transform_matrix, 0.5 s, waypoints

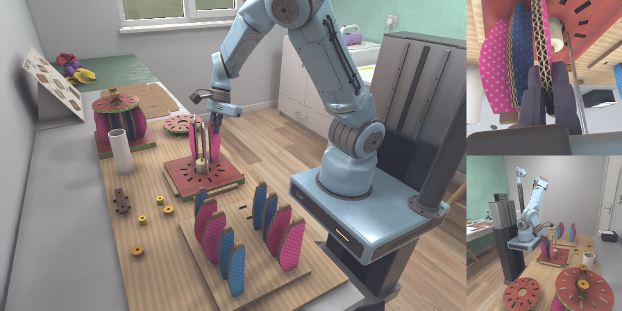R 379 -261 146, 33 19 -92, -51 86 0, 7. Base. Camera 677 475 540, -38 -76 -53, -89 45 0
matrix: -0.794 -0.508 0.334 0.379 -0.470 0.861 0.193 -0.261 -0.386 -0.004 -0.923 0.146; gripper: 0.007
base: 0.000 0.000 0.000

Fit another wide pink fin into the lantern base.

matrix: -0.794 -0.508 0.334 0.380 -0.470 0.861 0.193 -0.261 -0.386 -0.004 -0.923 0.147; gripper: 0.014
